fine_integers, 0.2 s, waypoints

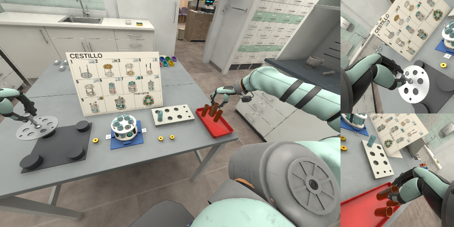R 329 -518 139, 0 1 -100, 99 17 0, 19, tips 14 23 105, 20 54 106, 6 55 105. L 571 118 202, 0 0 -100, -87 50 0, 10, tips 13 -26 104, 20 -49 105, 5 -50 105. Base. Camera 139 -54 496, 52 -47 -71, -60 -80 9
32903,-51757,13864,-20250,-23925,-57,1924,1368,2276,10468,1982,5414,10595,572,5505,10541,57061,11778,20203,-15758,27150,4,1048,1329,-2648,10389,2014,-4940,10545,495,-4972,10509,0,0,0

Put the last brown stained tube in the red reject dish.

32803,-51863,12190,-20287,-23921,30,431,1468,3188,10261,1900,4881,10462,555,5099,10411,57047,11781,20247,-15763,27160,-11,0,1470,-3744,10026,1862,-4234,10292,513,-4598,10355,-3,-1,-1
